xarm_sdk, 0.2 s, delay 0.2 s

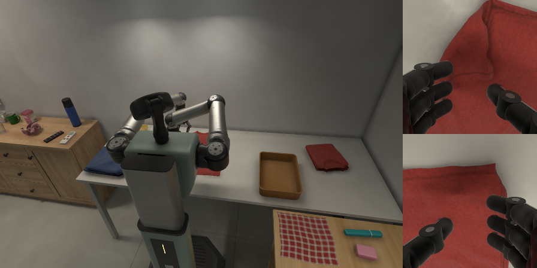R 393 71 88, 0 -1 -100, 3 100 -1, 35, tips 0 -27 145, 23 26 146, 0 26 146, -23 25 147. L 677 98 100, 0 -1 -100, 48 -88 1, 36, tips 0 27 145, 23 -26 146, 0 -26 146, -23 -25 146. Base. Camera -712 -354 1108, 79 18 -58, 18 -98 -7
right.set_servo_cartesian([392.8, 71.0, 87.5, -179.7, -0.1, 178.2])
right.set_gripper_position(237)
right.move_thumb(0.0, -27.0, 144.9)
right.move_index(23.0, 25.8, 146.3)
right.move_middle(0.0, 25.9, 146.5)
right.move_ring(-23.0, 25.3, 146.5)
left.set_servo_cartesian([677.5, 98.2, 99.8, 179.2, 0.1, 28.8])
left.set_gripper_position(240)
left.move_thumb(0.0, 27.2, 144.7)
left.move_index(23.0, -25.9, 146.5)
left.move_middle(0.0, -26.0, 146.5)
left.move_ring(-23.0, -25.4, 146.1)
base.move(0.0, 0.0, 0.0)

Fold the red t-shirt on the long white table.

right.set_servo_cartesian([364.1, 109.0, 72.4, -179.9, -0.1, 178.3])
right.set_gripper_position(236)
right.move_thumb(0.0, -27.4, 144.7)
right.move_index(23.0, 25.9, 146.2)
right.move_middle(0.0, 26.2, 146.4)
right.move_ring(-23.0, 25.9, 146.4)
left.set_servo_cartesian([681.1, 87.6, 92.2, 179.3, 0.3, 33.3])
left.set_gripper_position(241)
left.move_thumb(0.0, 27.7, 144.6)
left.move_index(23.0, -26.0, 146.4)
left.move_middle(0.0, -26.0, 146.3)
left.move_ring(-23.0, -25.5, 146.0)
base.move(0.0, -0.1, 0.0)
